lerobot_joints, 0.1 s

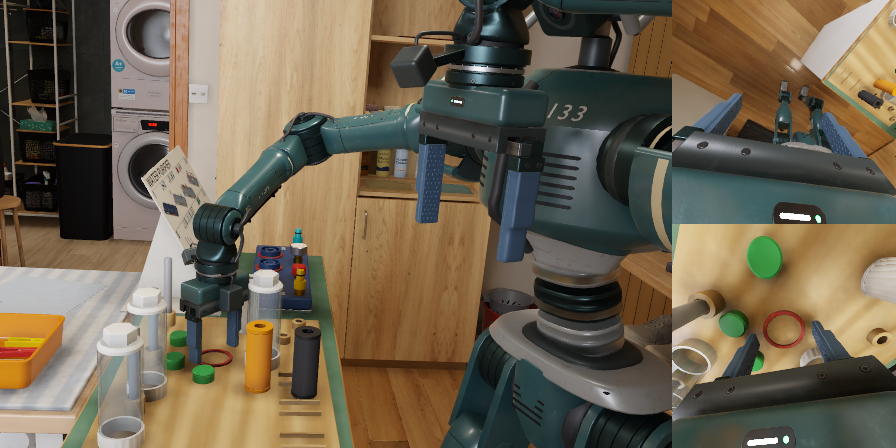R joints 68 60 -94 98 -105 70 -77, 431 -321 30, 0 0 -100, -88 -48 0, 74. L joints 139 50 -115 117 123 -91 59, 362 207 374, 0 0 -100, 0 -100 0, 110. Torso joints 479. Base. Camera 713 658 515, -43 -87 -25, -90 43 7
{"right_j1.pos": 68.0, "right_j2.pos": 60.3, "right_j3.pos": -93.7, "right_j4.pos": 98.3, "right_j5.pos": -104.9, "right_j6.pos": 69.6, "right_j7.pos": -77.4, "right_grip.pos": 67, "left_j1.pos": 139.1, "left_j2.pos": 50.5, "left_j3.pos": -115.0, "left_j4.pos": 116.5, "left_j5.pos": 122.9, "left_j6.pos": -90.6, "left_j7.pos": 59.5, "left_grip.pos": 100, "t1.pos": 479.0, "forward.pos": 0.0, "left.pos": 0.0, "turn_left.pos": 0.0}

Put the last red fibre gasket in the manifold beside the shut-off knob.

{"right_j1.pos": 67.1, "right_j2.pos": 59.7, "right_j3.pos": -93.9, "right_j4.pos": 97.3, "right_j5.pos": -105.5, "right_j6.pos": 68.5, "right_j7.pos": -77.4, "right_grip.pos": 67, "left_j1.pos": 139.1, "left_j2.pos": 50.5, "left_j3.pos": -115.0, "left_j4.pos": 116.5, "left_j5.pos": 122.9, "left_j6.pos": -90.6, "left_j7.pos": 59.5, "left_grip.pos": 100, "t1.pos": 479.1, "forward.pos": 0.0, "left.pos": 0.0, "turn_left.pos": 0.0}
